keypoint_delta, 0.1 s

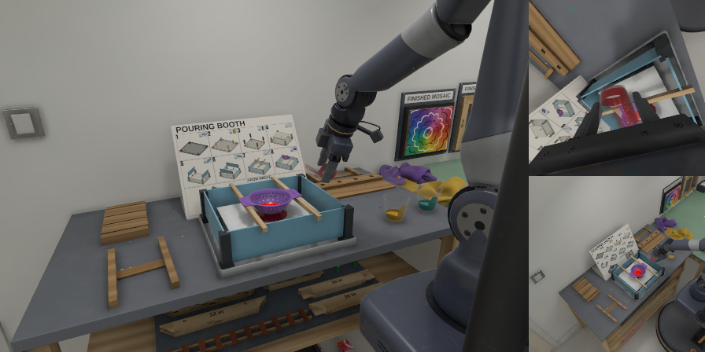R 147 269 784, -22 91 35, 0 36 -93, 57. Base. Camera 443, -1 34 94, 100 4 0

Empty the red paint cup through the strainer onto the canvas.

R535504496485500491470490498 B500500500
